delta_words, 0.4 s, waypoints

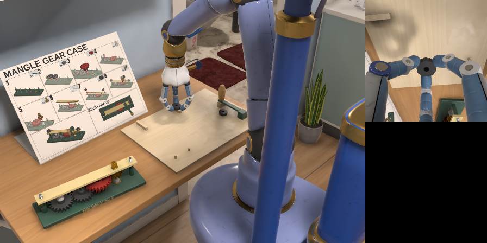R -30 738 1140, 1 100 0, 11 0 -99, 24, tips 0 -19 146, 17 10 146, -18 10 146. Base. Camera 843, -1 58 82, 100 1 0

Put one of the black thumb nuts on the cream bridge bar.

R left 99 near 107 ccw 19 close 15t500510496i487493494m513492493 B500500500
